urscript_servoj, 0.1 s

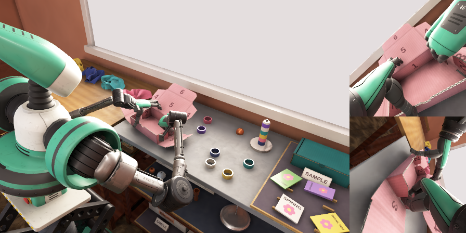R joints 46 37 -39 103 64 -62 -58, 560 -85 828, 48 0 -88, 3 100 2, 0, tips 16 45 123, 16 57 126, 7 45 63, -11 43 56, -22 42 51. L joints 43 26 -44 114 12 -79 43, 552 55 852, 20 -4 -98, -97 14 -20, 96, tips 15 36 106, 21 -130 107, 4 -131 108, -12 -130 105, -31 -125 83. Torso joints 200. Base. Camera -201 -716 1590, 65 52 -56, 63 -78 0
servoj([0.7968, 0.6395, -0.6791, 1.7929, 1.1120, -1.0839, -1.0195]) # right
rq_move(255) # right
set_thumb([0.016, 0.045, 0.123]) # right
set_index([0.016, 0.057, 0.126]) # right
set_middle([0.007, 0.045, 0.063]) # right
set_ring([-0.011, 0.043, 0.056]) # right
set_little([-0.022, 0.042, 0.051]) # right
servoj([0.7575, 0.4605, -0.7640, 1.9861, 0.2110, -1.3860, 0.7452]) # left
rq_move(0) # left
set_thumb([0.015, 0.036, 0.106]) # left
set_index([0.021, -0.130, 0.107]) # left
set_middle([0.004, -0.131, 0.108]) # left
set_ring([-0.012, -0.130, 0.105]) # left
set_little([-0.031, -0.125, 0.083]) # left
set_torso([0.200])
set_base([0.000, 0.000, 0.0000])

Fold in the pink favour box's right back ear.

servoj([0.7972, 0.6295, -0.6912, 1.7585, 1.1123, -1.0846, -1.0357]) # right
set_thumb([0.018, 0.070, 0.110]) # right
set_index([0.021, 0.028, 0.112]) # right
set_middle([0.006, 0.045, 0.063]) # right
set_ring([-0.010, 0.043, 0.056]) # right
set_little([-0.022, 0.042, 0.050]) # right
servoj([0.7660, 0.4503, -0.7658, 1.9626, 0.2272, -1.3957, 0.7360]) # left
set_thumb([0.016, 0.035, 0.107]) # left
set_index([0.021, -0.129, 0.106]) # left
set_ring([-0.012, -0.131, 0.105]) # left
set_little([-0.030, -0.125, 0.083]) # left
set_base([0.000, 0.000, 0.0001])
